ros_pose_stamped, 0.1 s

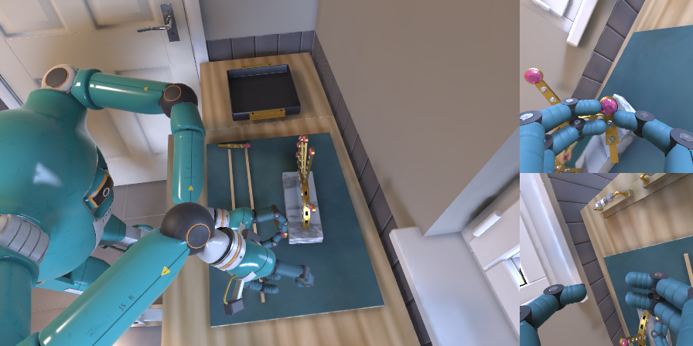R 598 -350 261, 62 -15 -77, -73 26 -64, 40, tips 0 -29 129, 12 28 131, -12 28 130. L 618 -177 113, 93 -6 -37, -36 -43 -83, 9, tips 0 16 130, 12 -14 130, -12 -7 131. Base. Camera 538 -531 853, 4 59 -81, 100 -10 -2
right_pose: {position: {x: 0.5983, y: -0.3503, z: 0.2608}, orientation: {x: -0.552, y: 0.761, z: -0.258, w: 0.222}}
right_gripper: {position: 0.0397}
right_thumb: {thumb_x: 0.0000, thumb_y: -0.0292, thumb_z: 0.1291}
right_index: {index_x: 0.0115, index_y: 0.0277, index_z: 0.1307}
right_middle: {middle_x: -0.0115, middle_y: 0.0276, middle_z: 0.1304}
left_pose: {position: {x: 0.6182, y: -0.1772, z: 0.1127}, orientation: {x: -0.690, y: 0.456, z: -0.488, w: 0.280}}
left_gripper: {position: 0.0091}
left_thumb: {thumb_x: 0.0000, thumb_y: 0.0157, thumb_z: 0.1299}
left_index: {index_x: 0.0115, index_y: -0.0137, index_z: 0.1304}
left_middle: {middle_x: -0.0115, middle_y: -0.0072, middle_z: 0.1305}
base: {forward: 0.0000, left: 0.0000, turn_left: 0.000}

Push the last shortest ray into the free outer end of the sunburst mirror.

right_pose: {position: {x: 0.5984, y: -0.3505, z: 0.2604}, orientation: {x: -0.552, y: 0.761, z: -0.257, w: 0.223}}
right_gripper: {position: 0.0402}
right_thumb: {thumb_x: 0.0000, thumb_y: -0.0291, thumb_z: 0.1291}
right_index: {index_x: 0.0115, index_y: 0.0281, index_z: 0.1305}
right_middle: {middle_x: -0.0115, middle_y: 0.0279, middle_z: 0.1302}
left_pose: {position: {x: 0.6407, y: -0.2056, z: 0.1125}, orientation: {x: -0.606, y: 0.478, z: -0.526, w: 0.357}}
left_gripper: {position: 0.0000}
left_thumb: {thumb_x: 0.0000, thumb_y: 0.0071, thumb_z: 0.1245}
left_index: {index_x: 0.0115, index_y: -0.0079, index_z: 0.1275}
left_middle: {middle_x: -0.0115, middle_y: -0.0011, middle_z: 0.1264}
base: {forward: 0.0000, left: 0.0001, turn_left: 0.000}
